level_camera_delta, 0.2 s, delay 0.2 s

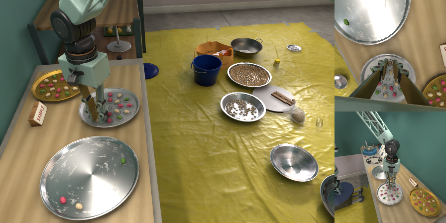R -246 615 644, 0 100 0, -93 0 38, 22. Camera 658, 0 68 73, 100 0 0

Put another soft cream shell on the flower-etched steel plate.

R500437500500500499540
